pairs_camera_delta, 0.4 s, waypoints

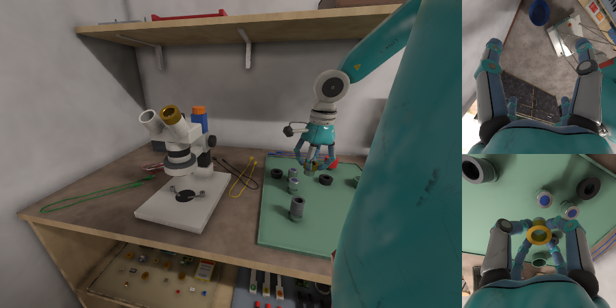R 235 29 497, 1 89 46, 60 -38 71, 33, tips 0 -23 123, 23 0 123, 0 23 123, -23 0 123. L -420 -69 -198, 3 93 38, 36 -36 86, 126, tips 0 73 123, 73 0 123, 0 -73 123, -73 0 123. Base. Head -53 24. Camera 342, 0 -91 -41

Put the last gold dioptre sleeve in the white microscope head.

R: position x=-117 y=-78 z=-53 rotation rx=+8.1 ry=+3.0 rz=-1.3 grip=-15 thumb thumb_x=+0 thumb_y=+13 thumb_z=-6 index index_x=-20 index_y=+0 index_z=-9 middle middle_x=+0 middle_y=-19 middle_z=-9 ring ring_x=+21 ring_y=+0 ring_z=-10 | L: position x=+0 y=+0 z=+0 | base forward=+0 left=+0 turn_left=+0.0
